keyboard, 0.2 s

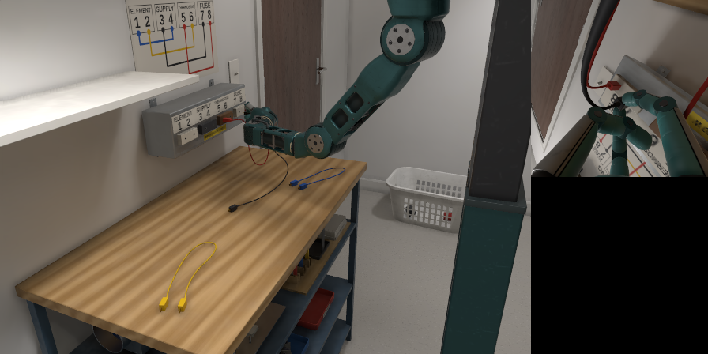R -66 400 1536, -36 1 93, -93 0 -36, 20, tips 0 29 104, 11 7 150, -11 6 149. Base. Camera 603, -1 39 92, 100 4 0

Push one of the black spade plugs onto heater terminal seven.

> x15
